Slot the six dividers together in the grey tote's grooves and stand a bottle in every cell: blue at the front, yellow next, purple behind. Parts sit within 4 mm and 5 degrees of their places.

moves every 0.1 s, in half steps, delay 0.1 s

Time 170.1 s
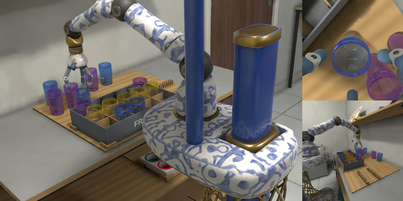C525 R413660644500600499414500551077t500453646i540523646m460523646e473568597

R505530496
R501532498t500503500i497499500m502499500
R500530500t500508500i493496500m507496500
R500524500t500512500i490494500m510494500
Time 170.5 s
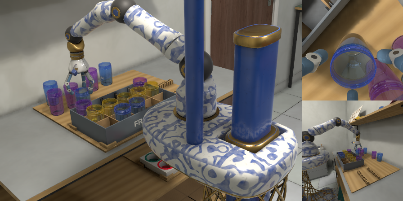C525 R413667643500600499414500551075t500455646i539523646m460523646e472570598

R501514498t500512500i490494500m510494500
Rt500502500i498499500m502499500
R500502500t500503498i494497498m506497498
Rt500507498i490494497m511494497
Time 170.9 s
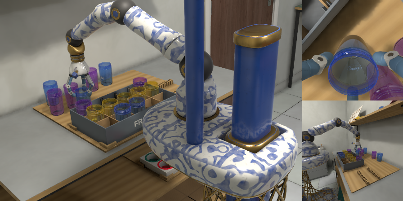C525 R413669643500600499414500551062t500462647i534520647m466520647e471571598

R500498500t500508498
R501482498
R502460497
R507424490
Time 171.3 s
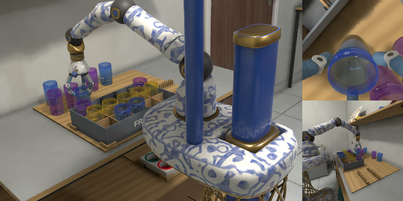C525 R413667643500600499414500551061t500462646i534519646m467519646e472571598

R510394482
R512380479
R513384477
R516414470
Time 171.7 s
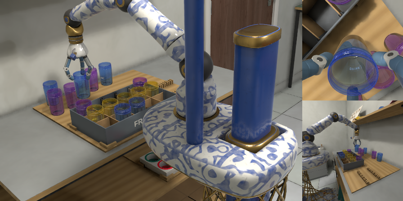C525 R415645639500600500414500551061t500462646i534519646m467519646e477559593

R522450457
R538478429
R553496403
R563502388
